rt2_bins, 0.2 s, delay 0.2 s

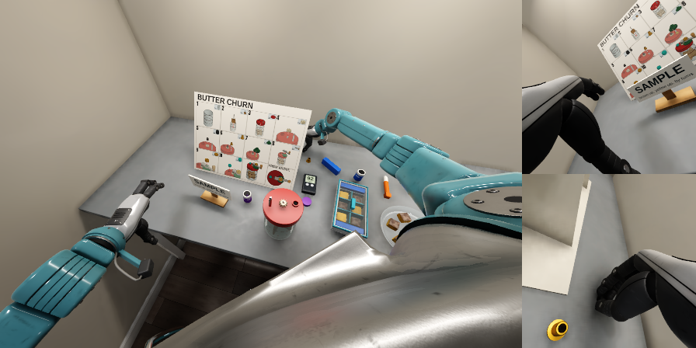R 555 -465 15, 0 0 -100, 94 35 0, 6, tips 15 34 124, 24 54 126, 6 56 125. L 419 120 142, 37 -16 -91, -84 36 -41, 96, tips 16 25 116, 21 -119 116, 4 -119 117. Base. Head -27 51. Camera 108 -34 570, 56 -28 -78, -45 -89 0

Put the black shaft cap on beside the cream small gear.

0 128 128 144 128 128 128 255 128 128 128 128 128 128 128 127 128 128 128 128 128 128 128 0 128 128 128 128 128 128 128 128 128 128 128 128 128 128
